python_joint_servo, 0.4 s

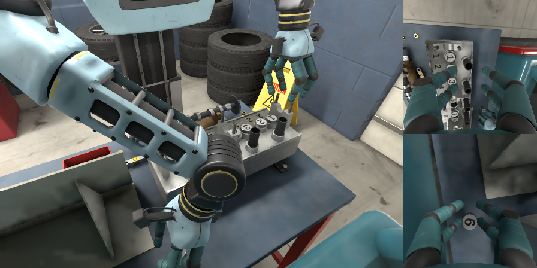R joints 84 12 -124 66 -91 76 67, 506 -172 76, -6 -38 -92, -99 17 -1, 21, tips 19 -18 131, 19 18 131, -19 21 132, -19 -21 132. L joints 106 64 -115 139 -106 76 78, 370 196 238, 21 1 -98, 98 2 21, 42, tips 19 29 131, 19 -29 131, -19 -30 131, -19 29 131. Torso joints 803. Base. Camera 678 -199 509, -66 35 -66, 47 88 0
right.servo_j([1.474, 0.215, -2.170, 1.157, -1.590, 1.323, 1.167])
right.gripper.move(0.021)
right.move_thumb(0.019, -0.018, 0.131)
right.move_index(0.019, 0.018, 0.131)
right.move_middle(-0.019, 0.021, 0.132)
right.move_ring(-0.019, -0.021, 0.132)
left.servo_j([1.849, 1.118, -2.002, 2.432, -1.845, 1.318, 1.365])
left.gripper.move(0.042)
left.move_thumb(0.019, 0.029, 0.131)
left.move_index(0.019, -0.029, 0.131)
left.move_middle(-0.019, -0.030, 0.131)
left.move_ring(-0.019, 0.029, 0.131)
torso.move(0.803)
base.move(0.000, 0.000, 0.000)

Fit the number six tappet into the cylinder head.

right.servo_j([1.710, 0.331, -2.087, 1.380, -1.501, 1.509, 1.179])
right.move_index(0.019, 0.019, 0.131)
right.move_middle(-0.019, 0.010, 0.128)
right.move_ring(-0.019, -0.011, 0.129)
